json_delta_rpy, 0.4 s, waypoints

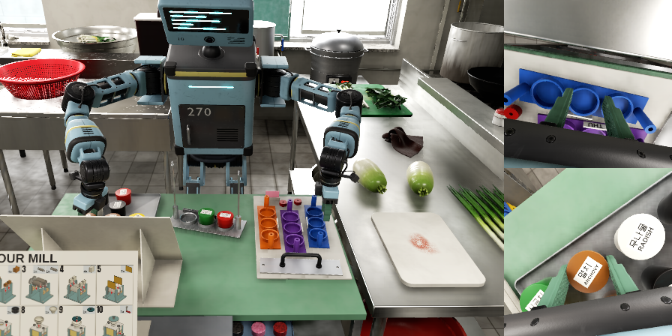R 546 -395 890, -11 -28 -95, -93 36 0, 55. L 534 400 912, -1 0 -100, 100 -7 -1, 46. Base. Camera 1737 84 1733, -88 4 -47, 4 100 3

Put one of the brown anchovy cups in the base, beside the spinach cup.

{"right": {"position": {"x": -1.1, "y": 1.1, "z": 14.1}, "rotation": {"roll": 0.0, "pitch": 0.0, "yaw": 0.5}, "grip": 0.44}, "left": {"position": {"x": 0.0, "y": 0.0, "z": -0.1}}, "base": {"forward": -0.2, "left": 0.0, "turn_left": 0.0}}
